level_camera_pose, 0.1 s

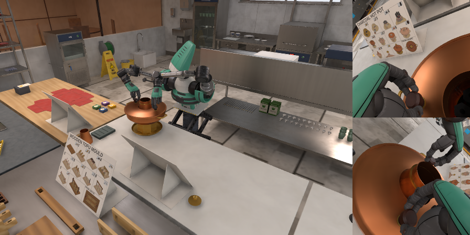R -322 750 1665, -1 100 1, 82 1 -58, 24, tips 15 28 124, 24 65 125, 6 68 125, -10 41 61, -21 40 54. L -159 749 1536, 0 100 0, 10 0 100, 23, tips 17 -28 124, 24 -65 125, 5 -68 125, -10 -40 61, -21 -39 55. Base. Camera 981, 0 48 88, 100 0 0
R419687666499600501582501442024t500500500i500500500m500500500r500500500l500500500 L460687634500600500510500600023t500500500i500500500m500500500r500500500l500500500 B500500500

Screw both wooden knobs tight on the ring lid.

R420687666499600500543500410009t503522493i498490497m500488496r500501498l500500498 L460687634500600500557500582008t500478493i498511497m500510496r500499498l500500498
